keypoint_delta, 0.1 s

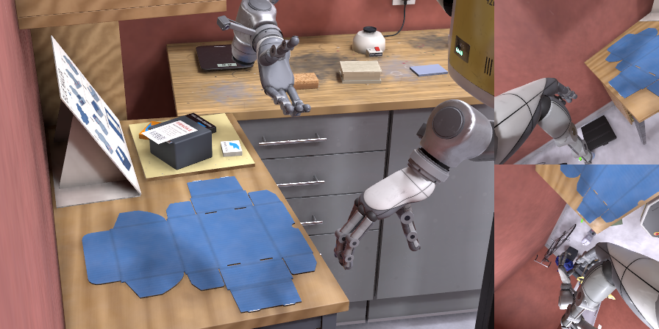R 76 528 1325, 36 -32 -88, 5 94 -32, 104, tips 9 -10 133, 25 112 135, 6 113 135, -11 113 131. L 205 711 1038, 0 100 0, 96 0 27, 104, tips 9 10 133, 25 -112 135, 6 -113 135, -11 -113 131. Base. Camera 911, 0 47 88, 100 1 0

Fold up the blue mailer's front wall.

R480520488334498504415470481t500500500i500500500m500500500r500500500 L500500500 B500500500
